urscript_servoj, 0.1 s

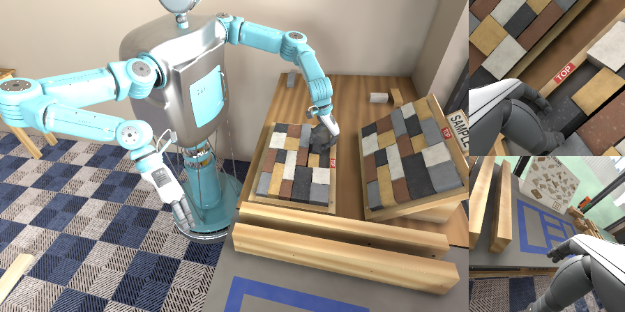R joints 58 111 -60 133 59 -53 66, 380 -475 164, 0 0 -100, 91 -42 0, 96, tips 15 -12 123, 21 106 124, 4 106 125. L joints 87 16 -91 70 67 -77 72, 572 76 33, -38 -10 -92, -89 -22 40, 31, tips 16 -23 124, 22 -69 125, 4 -69 125. Torso joints 261. Base. Camera 763 -730 715, -44 60 -67, 85 51 -10
servoj([1.0083, 1.9445, -1.0438, 2.3221, 1.0242, -0.9319, 1.1585]) # right
rq_move(0) # right
set_thumb([0.015, -0.012, 0.123]) # right
set_index([0.021, 0.106, 0.124]) # right
set_middle([0.004, 0.106, 0.125]) # right
servoj([1.5139, 0.2779, -1.5922, 1.2235, 1.1678, -1.3397, 1.2506]) # left
rq_move(172) # left
set_thumb([0.016, -0.023, 0.124]) # left
set_index([0.022, -0.069, 0.125]) # left
set_middle([0.004, -0.069, 0.125]) # left
set_torso([0.261])
set_base([0.000, 0.000, 0.0000])

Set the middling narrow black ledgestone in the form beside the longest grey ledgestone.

servoj([1.5127, 0.2776, -1.5927, 1.2232, 1.1678, -1.3395, 1.2507]) # left
rq_move(167) # left
set_thumb([0.016, -0.022, 0.124]) # left
set_index([0.022, -0.070, 0.125]) # left
set_middle([0.004, -0.071, 0.125]) # left
set_base([0.000, 0.000, -0.0001])
